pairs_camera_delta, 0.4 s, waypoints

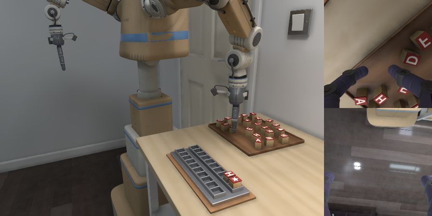R -480 -205 1104, 5 94 33, 42 28 -86, 126, tips 0 -74 146, 0 74 147. L 257 66 805, 5 94 33, 34 -32 88, 29, tips 0 23 146, 0 -22 146. Base. Camera 395, -5 -94 -33

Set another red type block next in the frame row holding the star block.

R: position x=+0 y=+0 z=+0 rotation rx=-0.1 ry=+0.0 rz=+0.0 | L: position x=+103 y=-35 z=+88 rotation rx=-1.0 ry=-20.7 rz=-7.3 grip=-1 thumb thumb_x=+0 thumb_y=+0 thumb_z=+0 index index_x=+0 index_y=+0 index_z=+0 | base forward=+0 left=+0 turn_left=+0.0
